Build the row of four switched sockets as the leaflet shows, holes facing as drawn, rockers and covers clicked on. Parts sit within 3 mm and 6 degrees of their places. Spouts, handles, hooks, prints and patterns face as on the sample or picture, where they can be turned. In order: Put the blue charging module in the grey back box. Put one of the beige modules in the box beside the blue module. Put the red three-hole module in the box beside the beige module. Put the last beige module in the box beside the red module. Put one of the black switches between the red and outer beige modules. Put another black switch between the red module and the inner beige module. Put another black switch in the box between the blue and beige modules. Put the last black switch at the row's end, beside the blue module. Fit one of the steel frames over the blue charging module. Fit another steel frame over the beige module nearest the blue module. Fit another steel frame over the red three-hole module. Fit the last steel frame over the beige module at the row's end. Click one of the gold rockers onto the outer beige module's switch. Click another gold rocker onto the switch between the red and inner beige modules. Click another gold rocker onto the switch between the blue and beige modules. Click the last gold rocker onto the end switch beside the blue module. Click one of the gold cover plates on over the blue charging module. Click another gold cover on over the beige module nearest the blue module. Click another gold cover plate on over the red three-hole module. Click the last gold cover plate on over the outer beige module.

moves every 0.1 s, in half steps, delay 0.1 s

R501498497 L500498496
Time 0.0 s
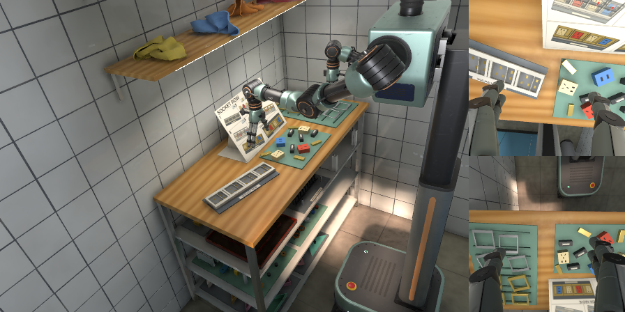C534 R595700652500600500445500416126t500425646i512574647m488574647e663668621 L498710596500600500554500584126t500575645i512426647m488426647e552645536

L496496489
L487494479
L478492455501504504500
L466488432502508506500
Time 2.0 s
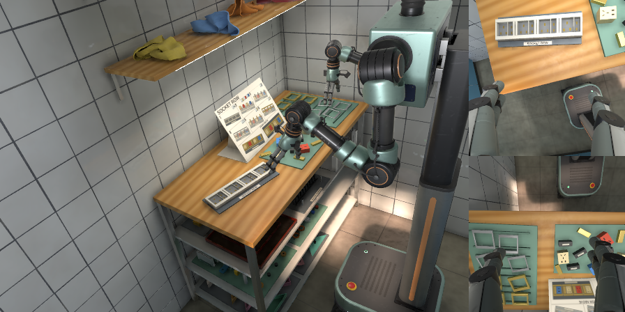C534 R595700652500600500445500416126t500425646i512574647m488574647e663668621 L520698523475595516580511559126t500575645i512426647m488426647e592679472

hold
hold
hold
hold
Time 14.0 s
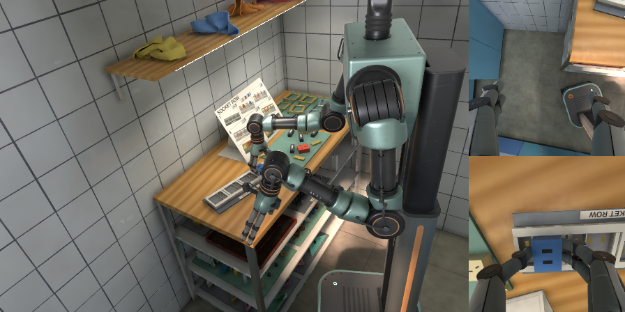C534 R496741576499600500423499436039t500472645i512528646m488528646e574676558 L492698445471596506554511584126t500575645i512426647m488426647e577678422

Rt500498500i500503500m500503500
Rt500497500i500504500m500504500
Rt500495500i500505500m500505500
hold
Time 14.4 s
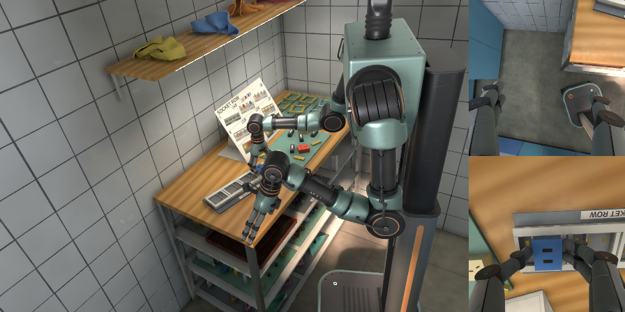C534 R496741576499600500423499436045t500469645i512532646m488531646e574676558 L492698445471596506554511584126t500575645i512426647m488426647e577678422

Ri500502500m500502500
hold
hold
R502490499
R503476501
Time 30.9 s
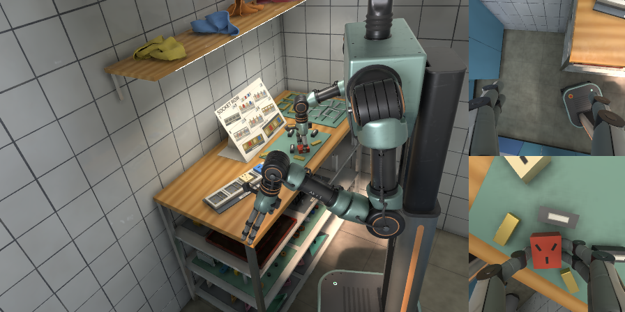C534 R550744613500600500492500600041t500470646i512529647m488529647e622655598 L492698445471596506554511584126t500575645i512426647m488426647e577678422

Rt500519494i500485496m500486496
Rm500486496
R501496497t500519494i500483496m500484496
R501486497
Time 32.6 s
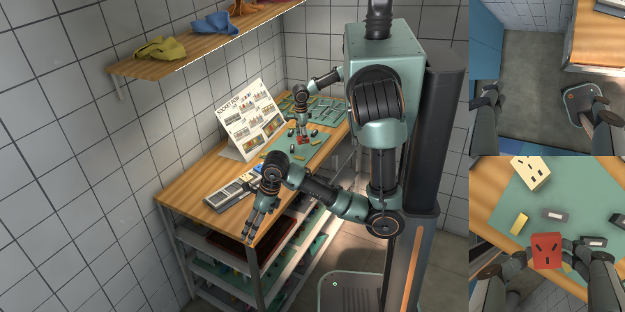C534 R550731613500600500492500600038t500472645i512527647m488528646e623641608 L491698445471595506554511583126t500575645i512426647m488426647e576678421

B525542488
B529548487
B530551486
B529548486
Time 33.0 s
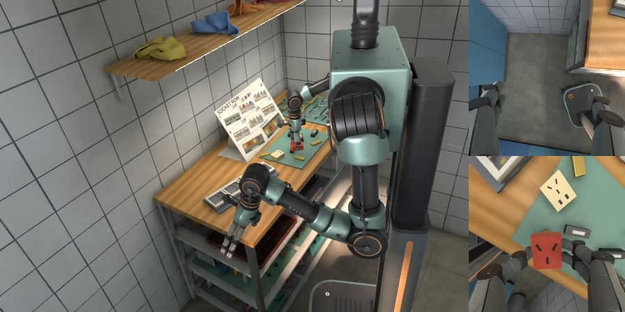C534 R539730597500600500496500600038t500472645i512527647m488528646e614641594 L474698432471595507557511582126t500575645i512426647m488426647e561678407

B526543488
B520533491
B512520494
hold
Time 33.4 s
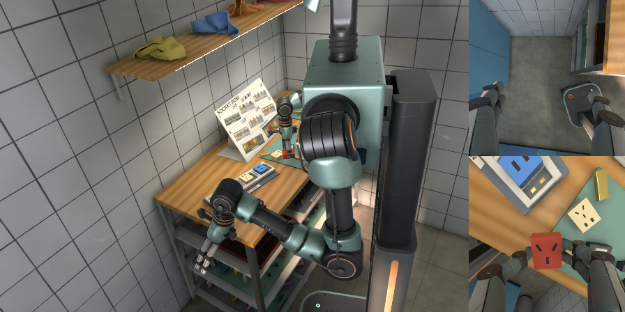C534 R528730585500600500499500600038t500472645i512527647m488528646e602641578 L458699422472596509560510580126t500575645i512426647m488426647e543678394

hold
hold
hold
hold
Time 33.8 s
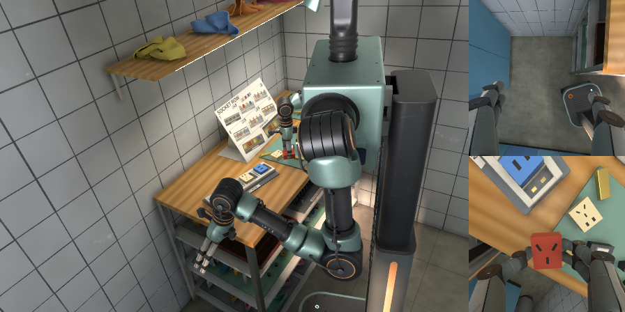C534 R530731586500600500499500600038t500472645i512527647m488528646e602641576 L459698423471595508560511579126t500575645i512426647m488426647e542678393

hold
hold
hold
hold
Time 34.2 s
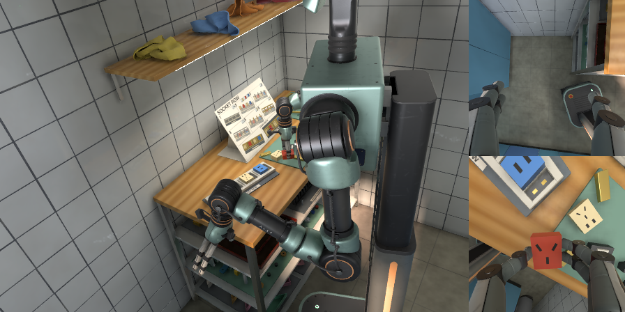C534 R528731585500600500499500600038t500472645i512527647m488528646e601641576 L458698422472596508560511579126t500575645i512426647m488426647e541678392

R504498500
R502498499
R491498493500498500500
R479496485500494500500
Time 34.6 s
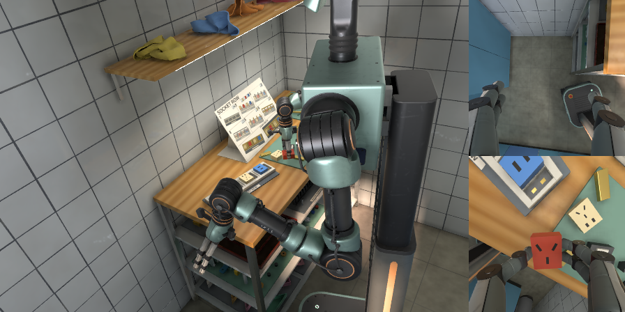C534 R529731586500600500499500600038t500472645i512527647m488528646e601641576 L459698422472595508560511579126t500575645i512426647m488426647e541678393

R462496474500480500500
R446498468500460500500
R438498464500444500500
R436498463503434501500
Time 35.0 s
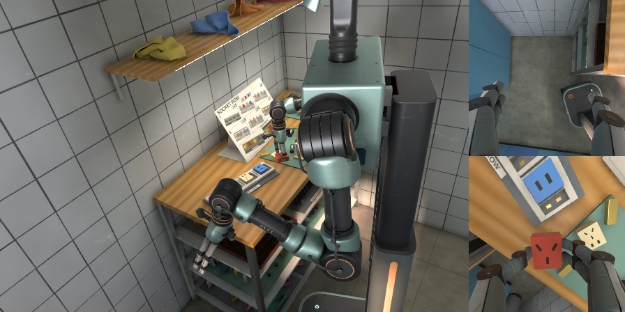C534 R519731580500600499479501598038t500472645i512527647m488528646e597652569 L458698422472596508560511579126t500575645i512426647m488426647e541678393

R436496463503432501500
R438496464500430500500
R438498462500428500500
R438498464500430500500
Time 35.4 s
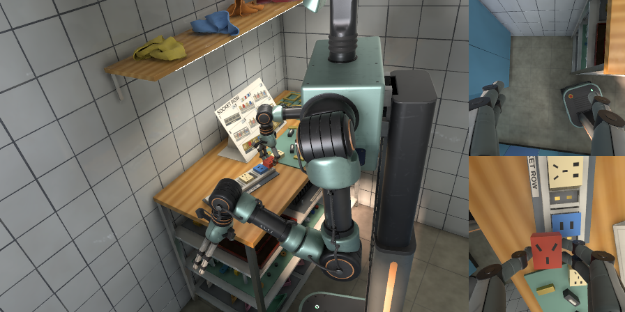C534 R506731573500600500435500576038t500472645i512527647m488528646e585666557 L458698422472596508560511579126t500575645i512426647m488426647e541678393

R436498463500430500500
R438496464501430502500
R438498464501428502500
R438498464500430500500
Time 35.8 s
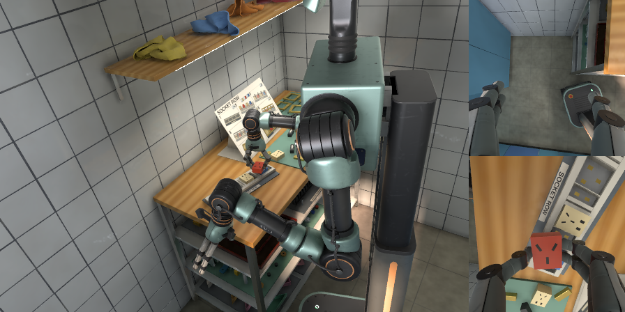C534 R492731566500600500406500533038t500472645i512527647m488528646e570674545 L458698422472596508560511579126t500575645i512426647m488426647e542678393

R439498466500432500500
R439498466501430502500
R438498464501430502500
R438498464501430502500
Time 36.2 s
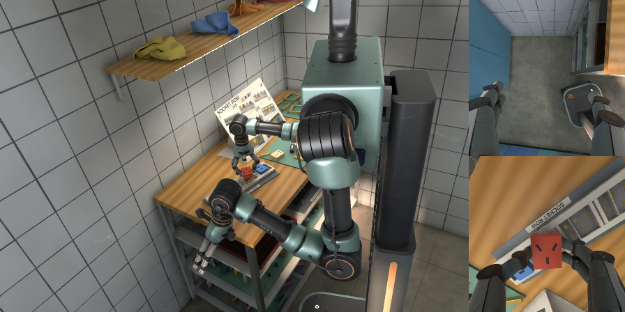C534 R478731559500600500401500483038t500472645i512527647m488528646e556676536 L458698422472596508560511579126t500575645i512426647m488426647e542678393

R438502464502434499500
R438508464502440499500
R449512471501460502500
R466516479499480503500
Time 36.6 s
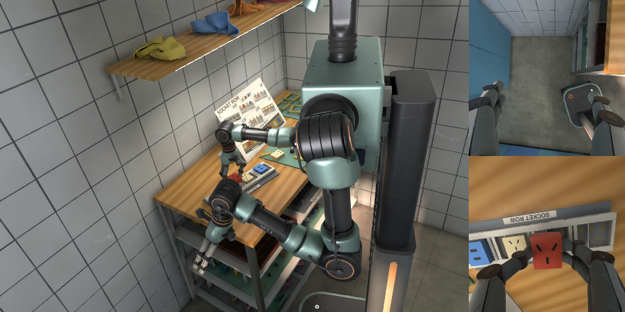C534 R465732551500600500419501441038t500472645i512527647m488528646e542674528 L458698422472596508560511579126t500575645i512426647m488426647e542678393

R483514490500492500500
R492510497500498500500
R500506500
hold
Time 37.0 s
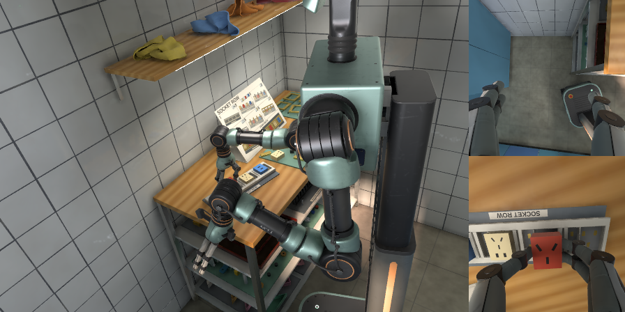C534 R461735549500600500422500437038t500472645i512527647m488528646e537672526 L458698422472596508560511579126t500575645i512426647m488426647e542678393

hold
R502498499
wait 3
R503498501
hold
hold
R502500499
R502506499
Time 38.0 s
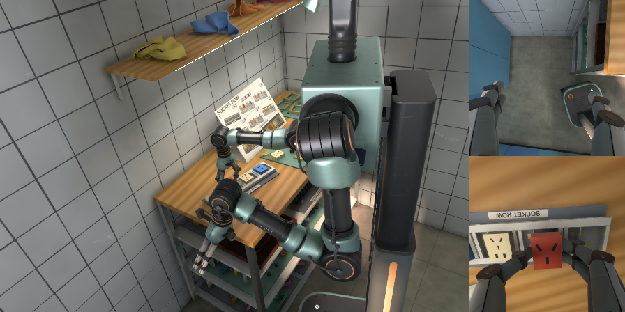C534 R461736549500600500422500437038t500472645i512527647m488528646e537672526 L458698422472596508560511579126t500575645i512426647m488426647e542678393

R502514499
R502516499
R502516499
R502514499
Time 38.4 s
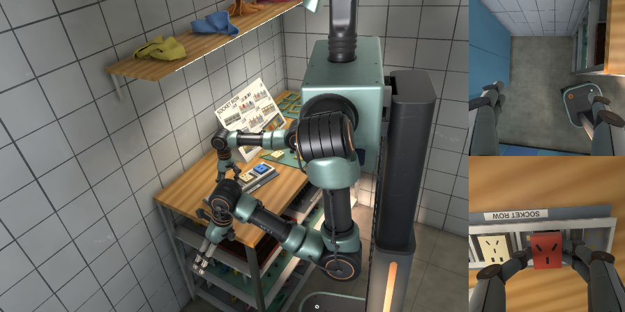C534 R461739549500600500422500437038t500472645i512527647m488528646e537672526 L458698422472596508560511579126t500575645i512426647m488426647e542678393

R502512499
R502506499
hold
R502498499
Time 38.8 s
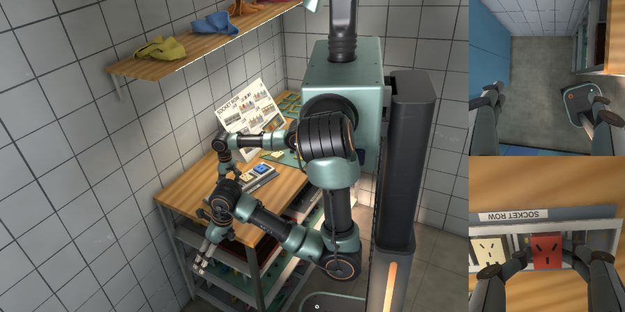C534 R461741549500600500422500437038t500472645i512527647m488528646e537672526 L458698422472596508560511579126t500575645i512426647m488426647e542678393

Ri500483494
Rt500514496i500487496m500489497
Rt500505499i500496499m500496499
Rt500499500i500501500m500501500
Rt500498500i500502500m500502500
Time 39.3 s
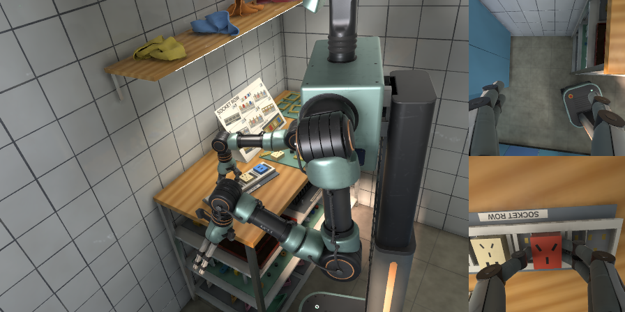C534 R461741549500600500422500437039t500471645i512528646m488528646e537672526 L458698422472596508560511579126t500575645i512426647m488426647e542678393

Rt500497500i500503500m500503500
Rt500496500i500504500m500504500
Rt500489500i500511500m500511500
hold
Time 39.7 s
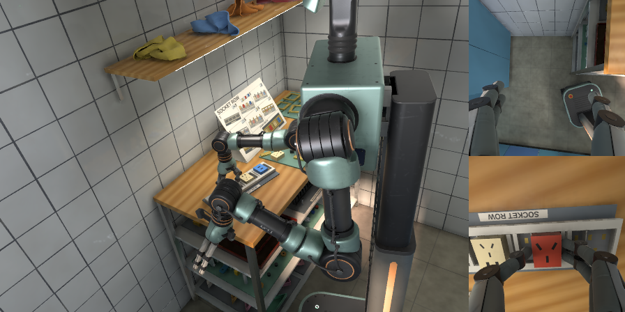C534 R461741549500600500422500437047t500467645i512531646m488532646e537672526 L458698422472596508560511579126t500575645i512426647m488426647e542678393

hold
Rm500503500
R502496499
R503482501
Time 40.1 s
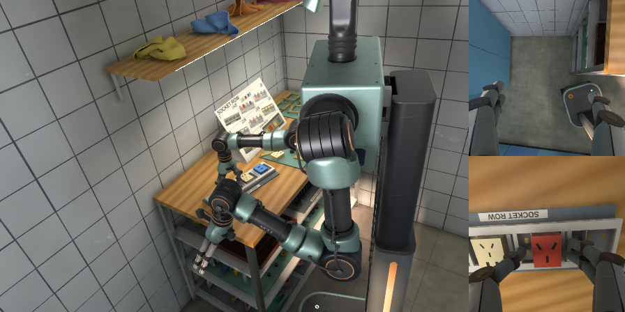C534 R461741549500600500422500437064t500459645i512540646m488540646e537672526 L458698422472596508560511579126t500575645i512426647m488426647e542678393

R509468505
R527456524
R548452545
R566464564
